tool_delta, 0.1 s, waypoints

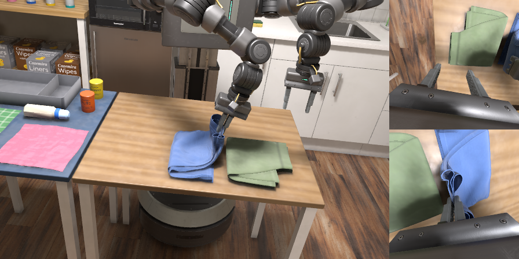R 146 622 1021, -27 96 2, -96 -27 5, 4. L 379 512 1015, 0 100 0, -98 0 22, 62. Base. Camera 723, 5 53 85, 100 -9 0

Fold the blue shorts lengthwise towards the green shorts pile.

R501489508500500500496 L500500500 B500500500
